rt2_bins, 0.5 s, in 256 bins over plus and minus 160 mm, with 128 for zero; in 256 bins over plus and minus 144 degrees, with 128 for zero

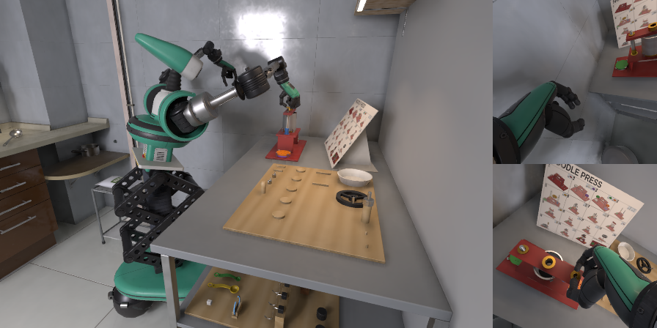R 604 -148 231, -3 33 -94, 70 -66 -26, 7, tips 17 31 107, 18 60 108, 7 45 64, -10 42 57, -21 42 52. L 468 240 329, 6 0 -100, -100 0 -6, 28, tips 16 -25 124, 24 -68 126, 6 -68 125, -10 -40 66, -22 -39 59. Base. Camera -197 -1273 447, 43 84 -35, 89 -45 0

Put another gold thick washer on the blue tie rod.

0 129 127 123 128 128 128 248 128 128 128 128 128 128 128 128 128 128 128 128 128 128 128 128 128 128 128 128 128 180 128 128 128 128 128 128 128 128 128 128 128 128 128 128 128 128 128 128
